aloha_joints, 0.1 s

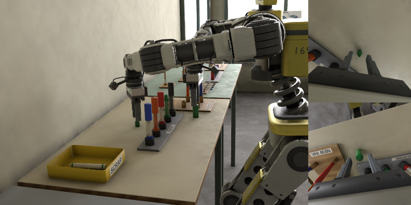R joints 81 49 -99 135 -106 83 -91, 291 -149 68, 0 0 -100, 3 100 0, 48. L joints 81 4 -96 65 -95 80 92, 495 -15 43, 0 0 -100, 51 -86 0, 41. Torso joints 380. Base. Camera 73 1201 464, 27 -92 -28, -96 -26 -5
[1.409, 0.075, -1.676, 1.134, -1.667, 1.398, 1.608, 0.37, 1.414, 0.850, -1.732, 2.350, -1.845, 1.449, -1.588, 0.43, 0.380, 0.000, 0.000, 0.000]

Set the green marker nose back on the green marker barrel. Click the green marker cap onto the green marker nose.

[1.365, 0.061, -1.697, 1.096, -1.692, 1.355, 1.593, 0.37, 1.352, 0.837, -1.786, 2.311, -1.943, 1.398, -1.591, 0.43, 0.380, 0.000, 0.000, 0.000]
